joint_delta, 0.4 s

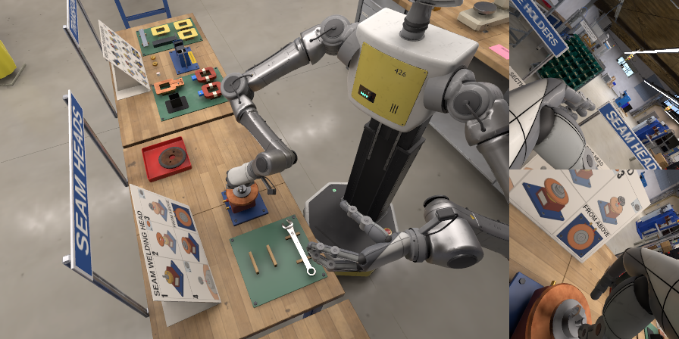R joints 57 40 -77 111 36 -116 104, 589 -204 156, -20 -32 -93, 83 -56 1, 22, tips 14 24 134, 17 78 135, 7 47 80, -10 43 72. L joints 27 62 -10 124 70 -31 99, 648 225 534, 16 -99 -4, -98 -17 6, 104, tips 9 10 133, 25 -112 135, 7 -113 135, -11 -113 131. Torso joints 857. Base. Camera 927 370 1121, -35 -49 -80, -75 65 -7

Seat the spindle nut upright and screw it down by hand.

R495515492511495533519497t500503500i500497500m500500501r500500500 L500500500500499500500500 B500500500
